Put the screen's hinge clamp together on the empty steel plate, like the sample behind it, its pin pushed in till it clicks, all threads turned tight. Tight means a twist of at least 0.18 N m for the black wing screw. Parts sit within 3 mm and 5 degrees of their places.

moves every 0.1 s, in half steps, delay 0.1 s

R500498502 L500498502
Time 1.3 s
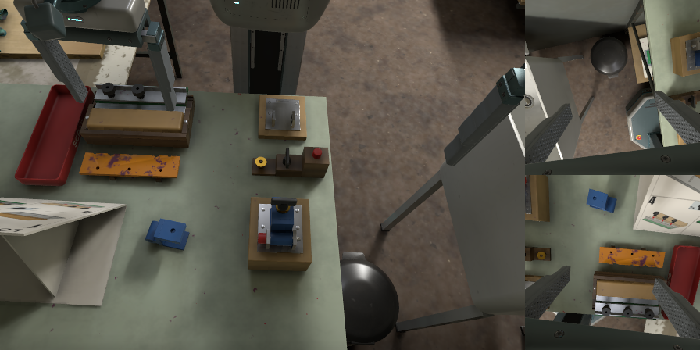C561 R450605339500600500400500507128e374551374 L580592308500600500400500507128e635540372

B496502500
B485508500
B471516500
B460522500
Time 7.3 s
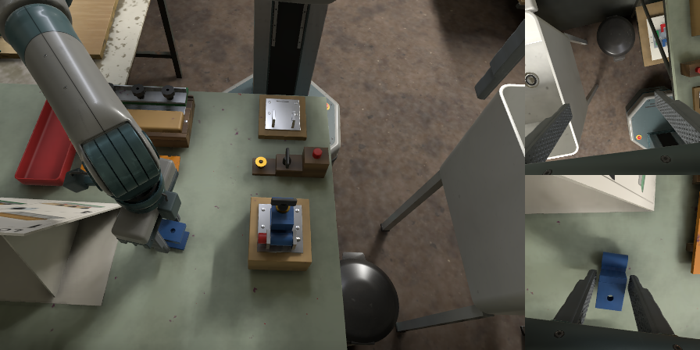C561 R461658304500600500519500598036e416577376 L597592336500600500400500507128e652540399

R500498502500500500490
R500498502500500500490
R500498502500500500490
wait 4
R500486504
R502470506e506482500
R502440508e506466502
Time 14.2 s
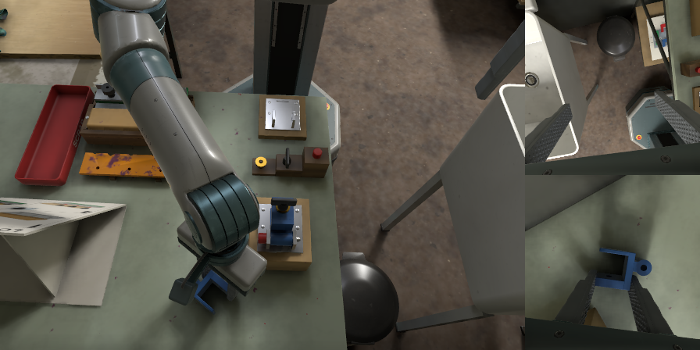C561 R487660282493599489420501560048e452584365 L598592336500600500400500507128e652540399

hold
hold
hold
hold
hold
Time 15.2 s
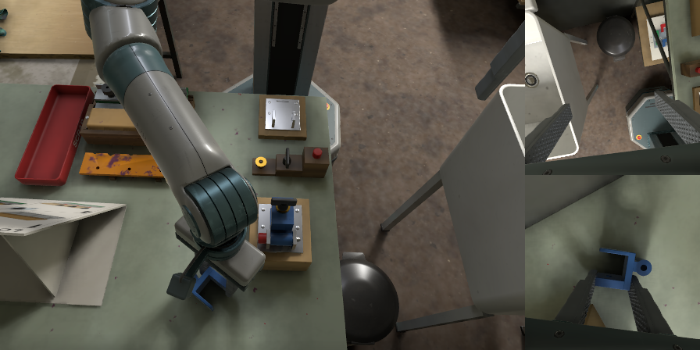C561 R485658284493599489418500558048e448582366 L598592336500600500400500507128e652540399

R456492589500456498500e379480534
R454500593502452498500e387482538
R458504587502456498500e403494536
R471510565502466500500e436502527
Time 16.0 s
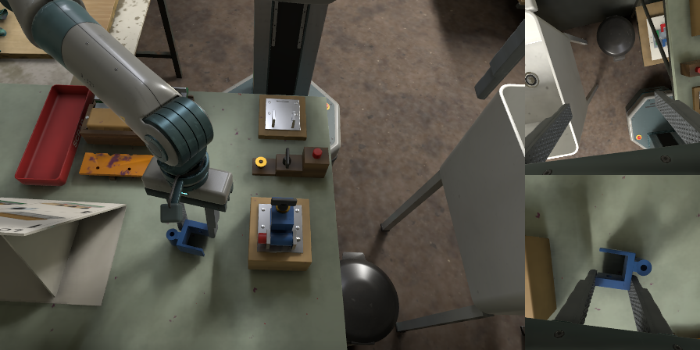C561 R474659307498599487402501521048e416578376 L597592336500600500400500507128e652540399

hold
hold
R500498502498500500500
R500498502494500502500
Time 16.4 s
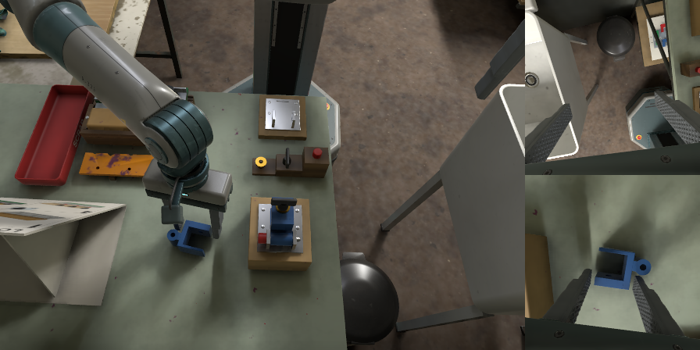C561 R474660307498599488402501520064e416578376 L597592336500600500400500507128e652540399

R498498502488500504500
R498496502478502506500
R498496502468502507500
R500494502462500507500
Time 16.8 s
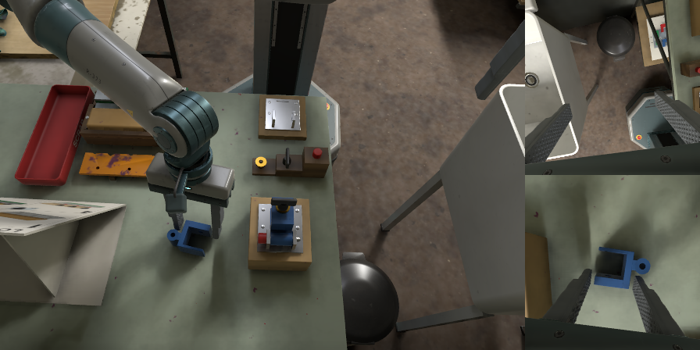C561 R474660307495597478402500521064e415577377 L597592336500600500400500507128e652540399

R500494502458500509500
R498494500454500509500
R500494500452500509500e490502506
R500494500454500509500
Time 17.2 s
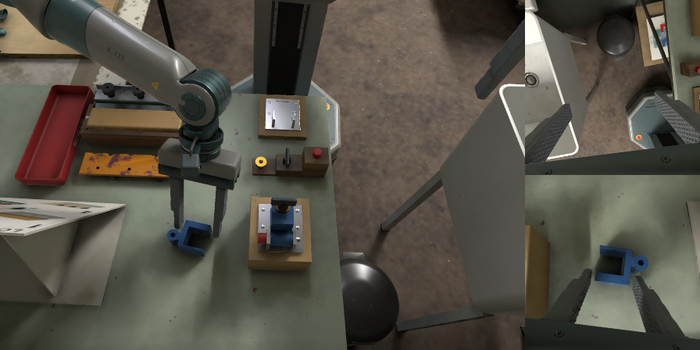C561 R474659307490588453402500521064e410576379 L597592336500600500400500507128e652540399

R500494500454500509500
R500496500456500509500
R498496498460500509500
R498496498468500507500
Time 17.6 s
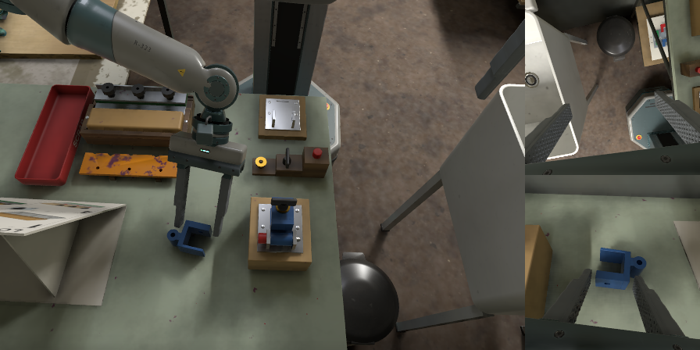C561 R474658306485570431402500521064e409579379 L597592336500600500400500507128e652540399

R500496500478500504500
R500498502488500502500
hold
hold
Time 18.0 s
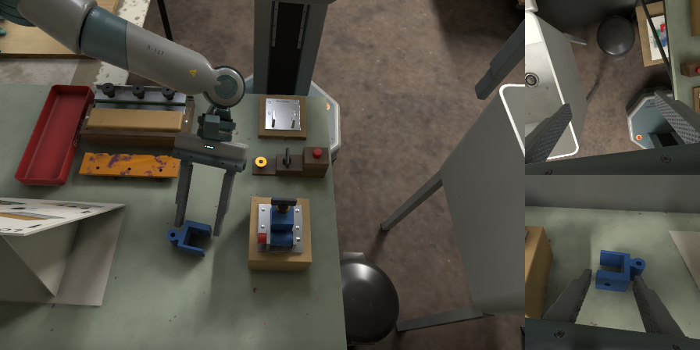C561 R474658306483561422402500521064e410583379 L597592336500600500400500507128e652540399

hold
hold
hold
R500498500
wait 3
R498502500500498500500e500496500
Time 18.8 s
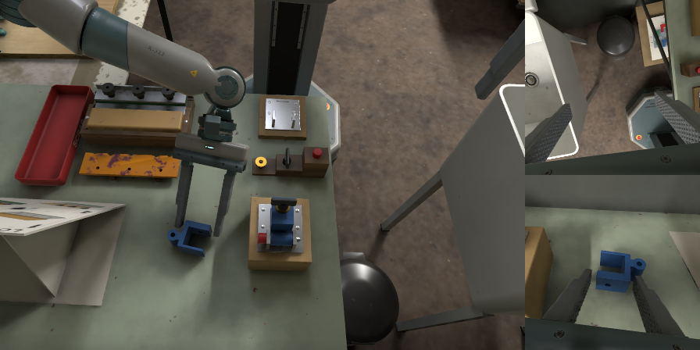C561 R474658306483560422402500521064e410584378 L597592336500600500400500507128e652540399

R498504500500496500460
R498504500500498500460
R498500502500500500460
R498500502502500500490
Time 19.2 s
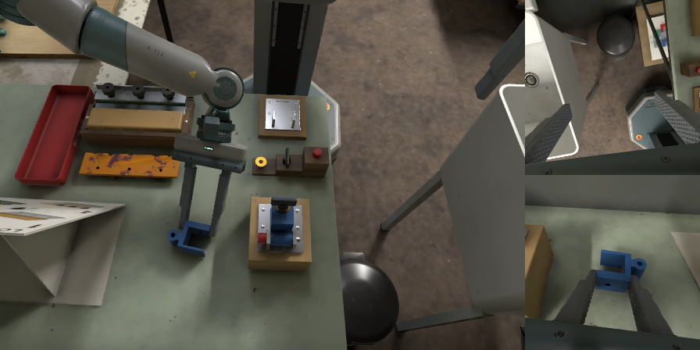C561 R474659306484560422402500520048e410583379 L597592336500600500400500507128e652540399

R498500502502500500490
R498500502500500500490
hold
hold
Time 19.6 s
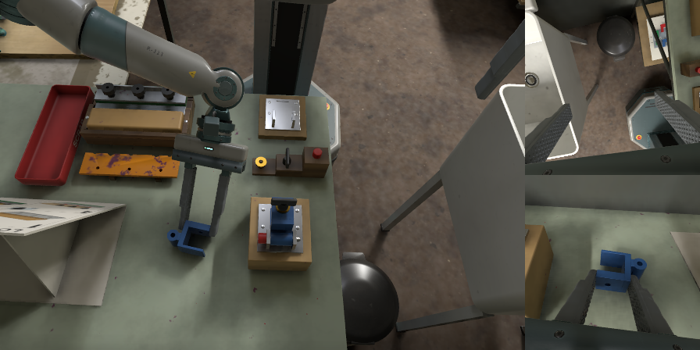C561 R474659306484560422402500520048e410583379 L597592336500600500400500507128e652540399

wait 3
R498490504
R498476508
R500446514
R502422520500500500500e488450512
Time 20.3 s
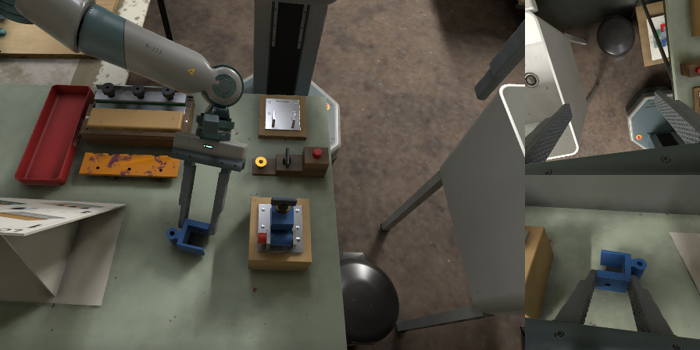C561 R474657306484561422402500520048e409582379 L597592336500600500400500507128e652540399

R505410530504496502500e490432516
R511412540510490508500e498424516
R525430556522478518500e508420514
R539452571534468527500e524420508
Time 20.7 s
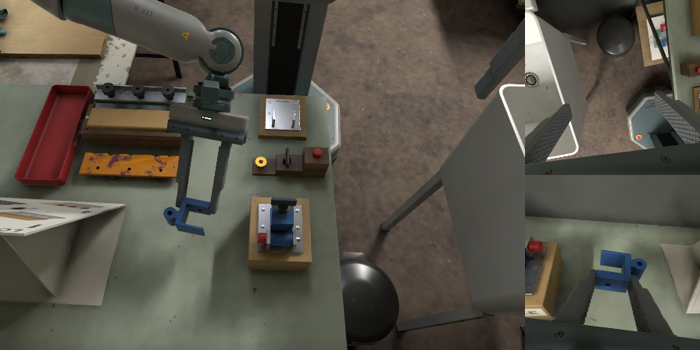C561 R475642312486564424401496516048e407572382 L597592336500600500400500507128e652540399

R553474585543458535500e538420503
R558488595549450541500e554422497
R560492601553446545500
R560492603555444545500
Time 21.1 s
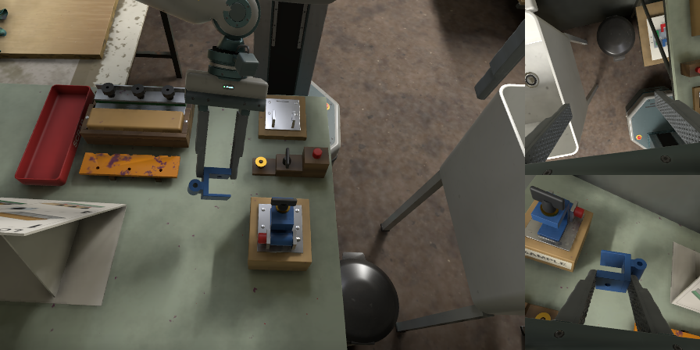C561 R484637327488579440404474485048e413557383 L597592336500600500400500507128e652540399

R560492603557444545500
R560492603555446545500
R558492603555446545500
R556490603555446545500
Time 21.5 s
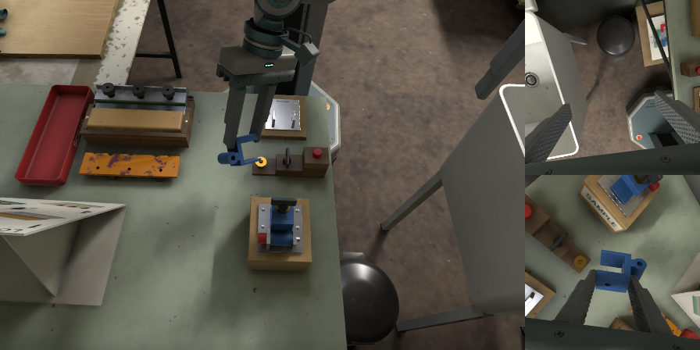C561 R495636345480591464426462444048e427546381 L597592336500600500400500507128e652540399

R554488603557444545500
R554486601555444545500
R552484601555444545500e634504480
R550486599555446545500e638512484
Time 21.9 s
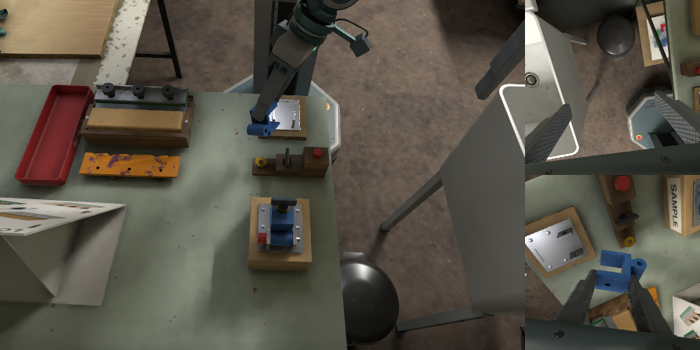C561 R505634363462592487461471413048e447543376 L598592336500600500400500507128e652540399

R546492589549452541500e632514492
R539502575543460535500e624508502
R527518552530472525500e596510504
R515530534518482514500e562518499
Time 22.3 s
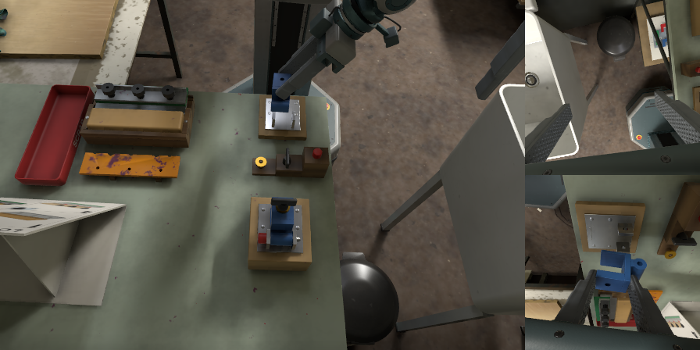C561 R513634378443582499493495400048e471545375 L598592336500600500400500507128e652540399

R506532518e532524495
R500524506e512522492
R498512502e504514494
R498504502500500500500e504506498
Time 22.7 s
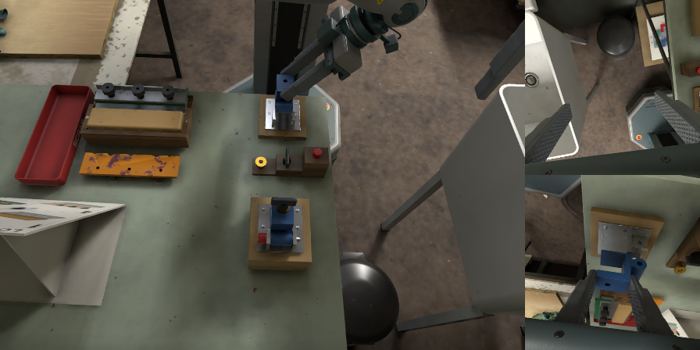C561 R515639380439579500499500400048e480548375 L597592336500600500400500507128e652540399

hold
hold
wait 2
R500500502
R502502502500498498500
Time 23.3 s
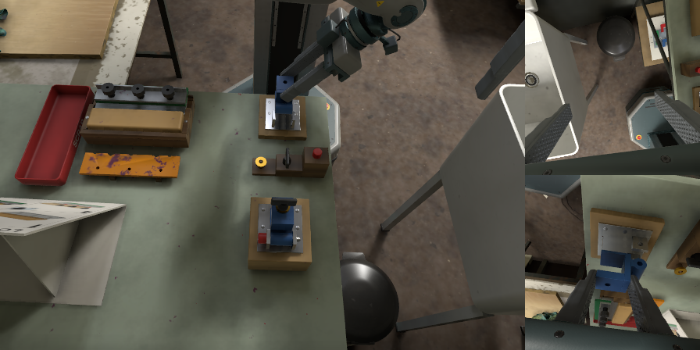C561 R515639380439579501499500400048e480548374 L598592336500600500400500507128e652540399

R502504502
R500504502
R498508502
R498510502
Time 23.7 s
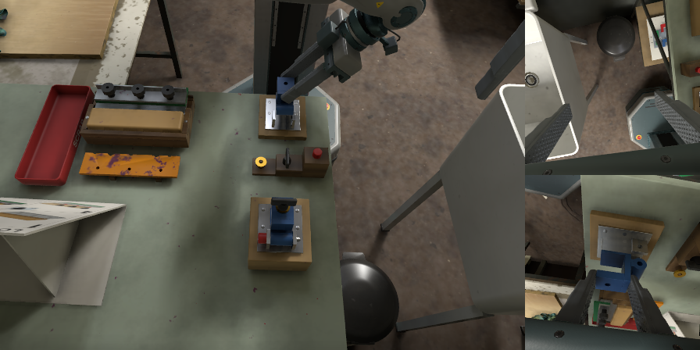C561 R515640380440580500500500400048e480548374 L598592336500600500400500507128e652540399

R500510502
R500510502
R500510502
R498510502
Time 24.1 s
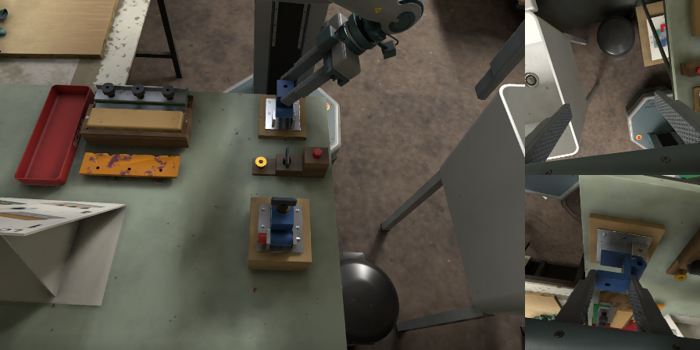C561 R515643380440580500500500400048e480550374 L598592336500600500400500507128e652540399

R498510502
R498510502
R498510502
R498510502
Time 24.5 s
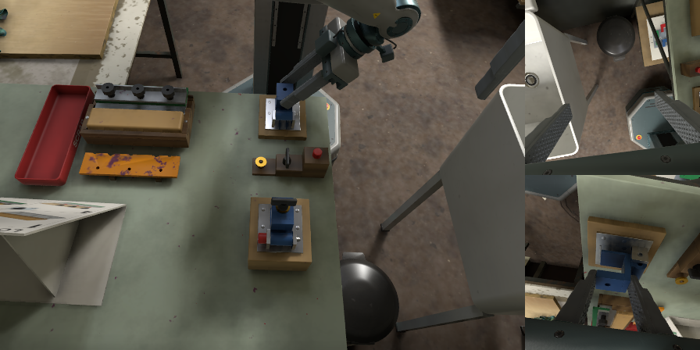C561 R515645380440580500500500400048e481552373 L598592336500600500400500507128e652540399

R498510502
R500510502
R500508502
R498506502
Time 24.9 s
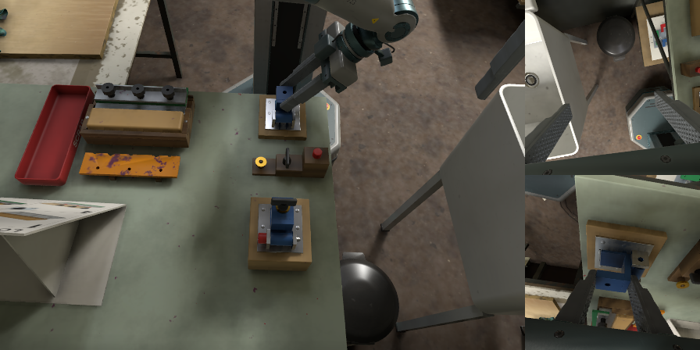C561 R515647380440580500500500400048e481553373 L598592336500600500400500507128e652540399

hold
hold
R498502502500500500514
hold
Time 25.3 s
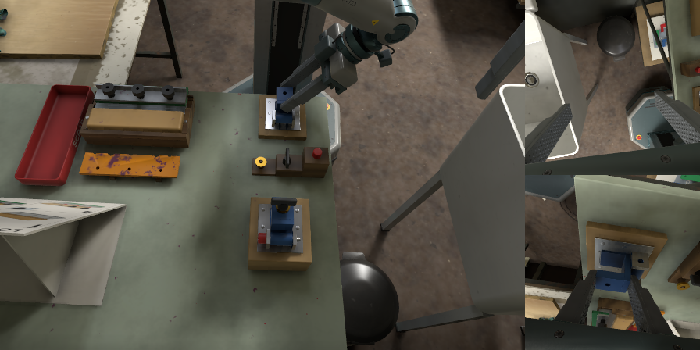C561 R515648380440580500500500400053e481554372 L598592336500600500400500507128e652540399

R498500502
hold
R498492502
R498482502
R498466502498502498500
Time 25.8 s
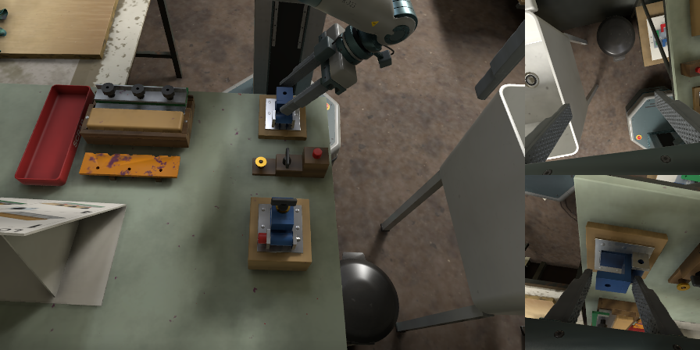C561 R515648380440580500500500400062e481554372 L598592336500600500400500507128e652540399

R500448500496504496500
R504442494492510490500
R510446486484518482500e462452515
R514462474475530470500e446454515
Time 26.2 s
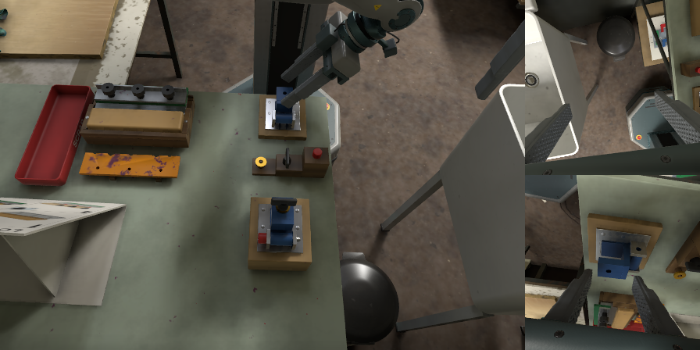C561 R516640380442581500497498400062e478549374 L598592336500600500400500507128e652540399

R521482464465540459500
R525496454459548451500
R527502450455550447500
R527504448455550445500
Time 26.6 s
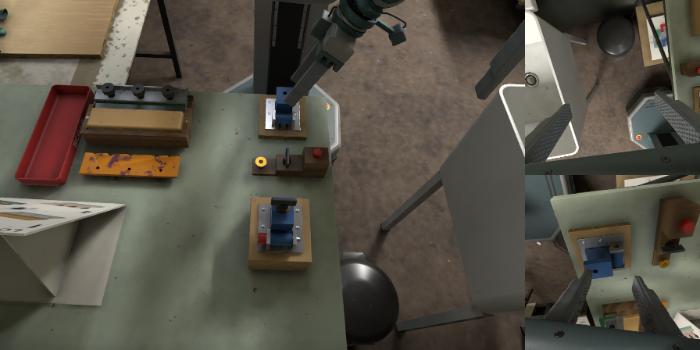C561 R519636374461592494473482406062e467541377 L598592336500600500400500507128e652540399

R527502448455550445500
R527500448455552445500
R525498448455552445500
R525498446455552445500
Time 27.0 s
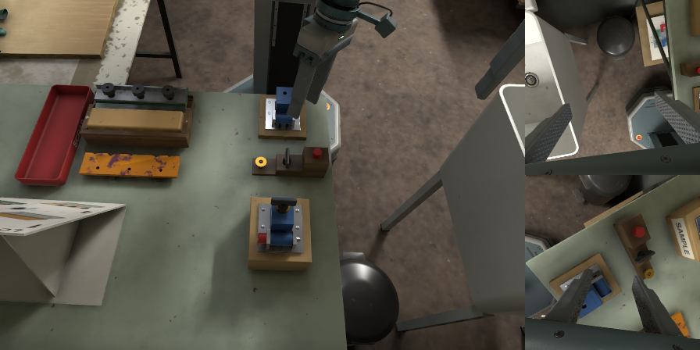C561 R524637364488596475437473427062e455538379 L597592336500600500400500507128e652540399

R523496446455550445500
R521496446455550447500
R519498446457548449500
R517502446463542455476
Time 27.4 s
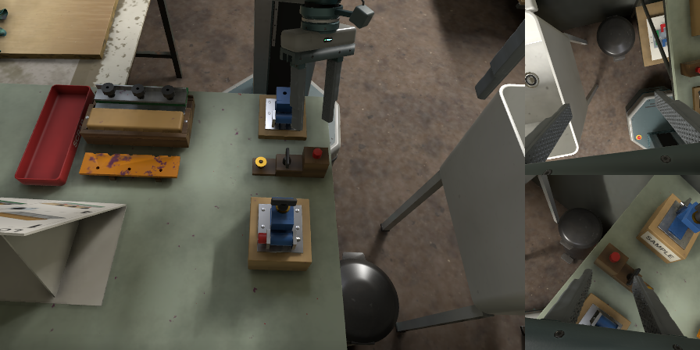C561 R529637354506586449411482459062e450539378 L598592336500600500400500507128e652540399

R515510450471532463500e512552472
R509514458480520476500
R505516470488510488500
R502510484
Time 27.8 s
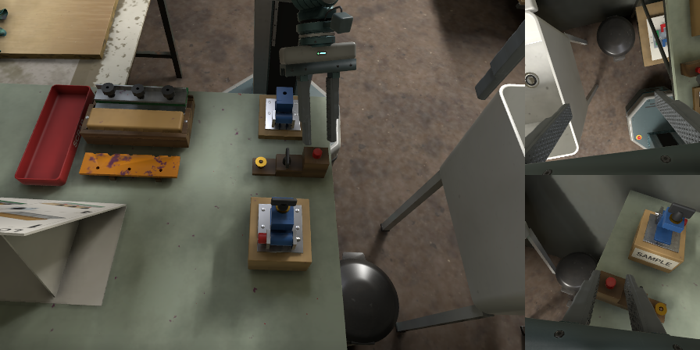C561 R532639344512573432402499481038e452547374 L598592336500600500400500507128e652540399

R500506494
hold
hold
hold
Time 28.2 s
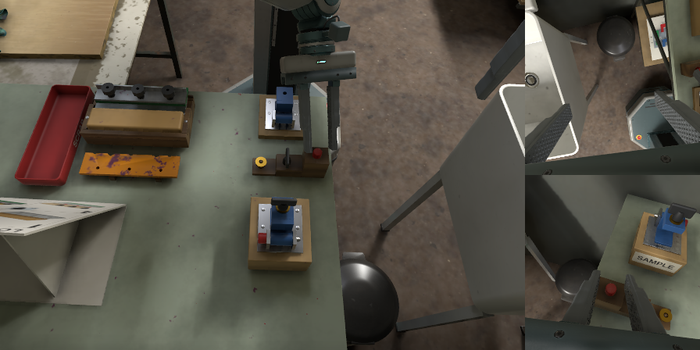C561 R532640342512571430401500483038e452550373 L598592336500600500400500507128e652540399

R498508502500502500496
R498518502
R498526502
R500524500
R498516502
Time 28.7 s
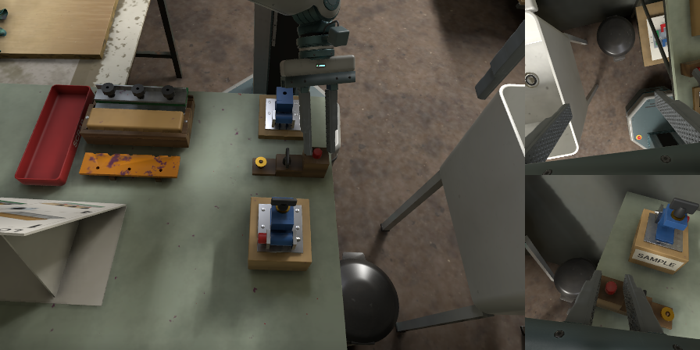C561 R532643342511571430401500484034e453552372 L598592336500600500400500507128e652540399

R498506502
hold
R498498502500500500466
hold
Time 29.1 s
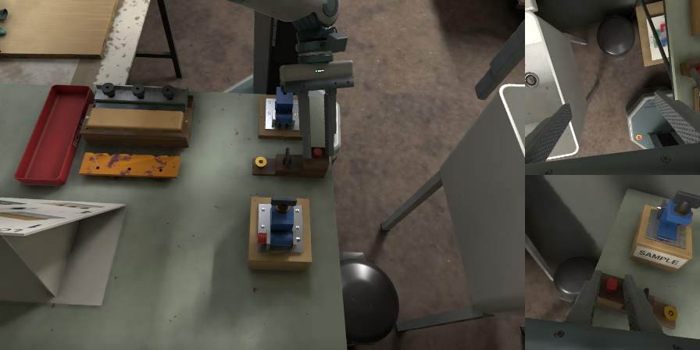C561 R532645342511571430401500484034e454554371 L598592336500600500400500507128e652540399

hold
hold
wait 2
R500486502
R500470502e494480508
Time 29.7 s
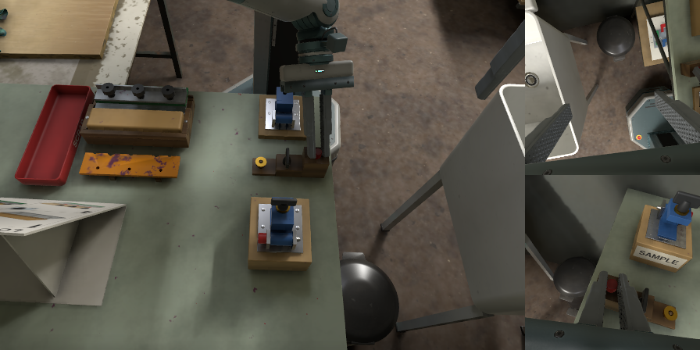C561 R532645342511571430401500484016e454554371 L598592336500600500400500507128e652540399

R498442502e488456520
R498420504e480440528
R494408506502502496500e471434534
R488416508508508492500
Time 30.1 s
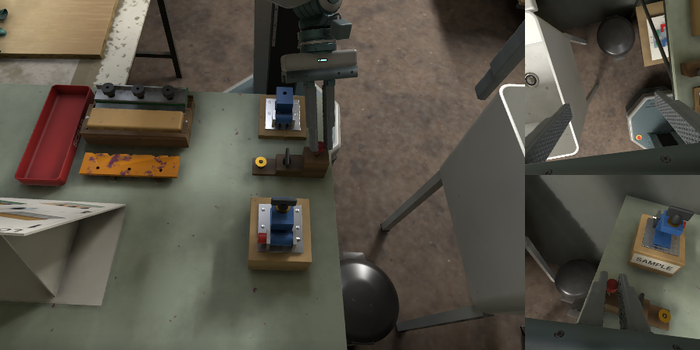C561 R532637342511571430401500484016e452547374 L598592336500600500400500507128e652540399

R474446516518518484500
R460480525530530475500
R447512533541542465500
R439530539549548459500
